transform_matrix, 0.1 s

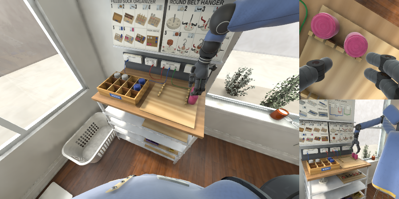R 620 -279 128, 1 0 -100, -100 -4 -1, 56, tips 0 -40 177, 15 38 178, -15 38 178. Camera 135 -6 547, 68 0 -73, 0 -100 0
matrix: 0.042 -0.999 0.006 0.620 -0.999 -0.042 0.003 -0.279 -0.003 -0.007 -1.000 0.128; gripper: 0.056; thumb: 0.000 -0.040 0.177; index: 0.015 0.038 0.178; middle: -0.015 0.038 0.178

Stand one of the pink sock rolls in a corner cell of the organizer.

matrix: 0.121 -0.993 0.006 0.610 -0.993 -0.121 -0.003 -0.300 0.004 -0.005 -1.000 0.123; thumb: 0.000 -0.040 0.176
